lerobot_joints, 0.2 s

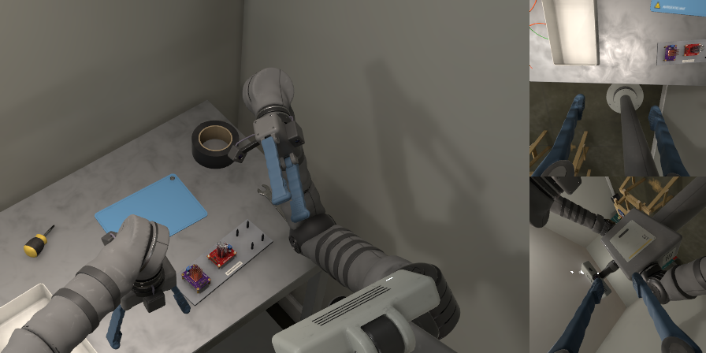R joints 49 19 8 105 -85 146 48, 302 -219 432, -72 69 -5, -33 -41 -85, 57. L joints 116 23 -99 111 -98 100 -147, 415 26 231, 0 0 -100, -35 -94 0, 124. Camera -104 492 1542, 34 -52 -79, -79 -61 6
{"right_j1.pos": 49.2, "right_j2.pos": 19.0, "right_j3.pos": 8.1, "right_j4.pos": 105.1, "right_j5.pos": -84.7, "right_j6.pos": 146.1, "right_j7.pos": 47.7, "right_grip.pos": 46, "left_j1.pos": 116.2, "left_j2.pos": 22.8, "left_j3.pos": -98.8, "left_j4.pos": 110.7, "left_j5.pos": -97.7, "left_j6.pos": 100.3, "left_j7.pos": -147.0, "left_grip.pos": 100}

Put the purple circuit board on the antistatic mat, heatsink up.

{"right_j1.pos": 50.9, "right_j2.pos": 34.3, "right_j3.pos": -7.2, "right_j4.pos": 106.0, "right_j5.pos": -94.7, "right_j6.pos": 145.4, "right_j7.pos": 33.8, "right_grip.pos": 46, "left_j1.pos": 116.2, "left_j2.pos": 22.8, "left_j3.pos": -98.8, "left_j4.pos": 110.7, "left_j5.pos": -97.7, "left_j6.pos": 100.4, "left_j7.pos": -147.1, "left_grip.pos": 100}
